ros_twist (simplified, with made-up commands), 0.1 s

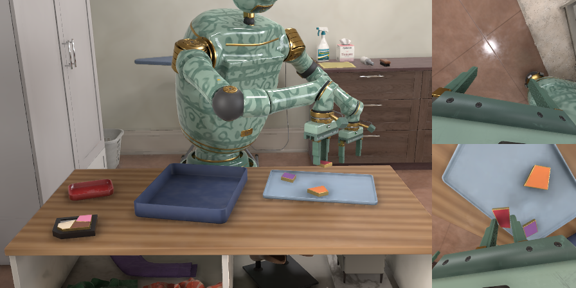R 537 -54 703, 0 0 -100, 3 -100 0, 28. L 286 491 512, 2 0 -100, 0 -100 0, 110. Camera 1398 -1224 1216, -72 63 -30, 67 75 -3

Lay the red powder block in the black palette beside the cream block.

right_twist: {linear: {x: -0.077, y: -0.174, z: 0.113}, angular: {x: 0.00, y: -0.06, z: -0.55}}
right_gripper: {position: 0.026}
left_twist: {linear: {x: 0.000, y: 0.000, z: 0.000}, angular: {x: 0.00, y: 0.00, z: 0.00}}
left_gripper: {position: 0.110}
